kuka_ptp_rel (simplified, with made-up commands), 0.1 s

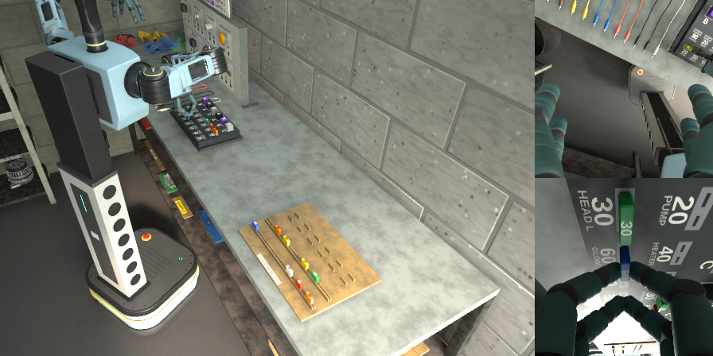R joints 90 6 -108 90 95 -98 108, 373 -44 918, -15 -42 -90, 91 -41 4, 1, tips 18 -8 130, 19 10 131, -19 5 130, -19 -4 130. L joints 153 53 -122 98 -52 107 -49, 401 272 1261, 0 0 -100, 0 -100 0, 112, tips 19 66 131, 19 -66 131, -19 -66 131, -19 66 131. Torso joints 733. Base. Camera -718 -1222 1828, 64 44 -63, 58 -82 1

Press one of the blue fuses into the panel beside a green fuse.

R: PTP_REL {A1 -0.33, A2 -0.12, A3 -0.22, A4 -0.28, A5 -0.27, A6 0.24, A7 -0.09}
R: GRIP(0.0)
L: PTP_REL {A1 -0.04, A2 -0.03, A3 -0.01, A4 -0.06, A5 -0.01, A6 -0.01, A7 -0.04}
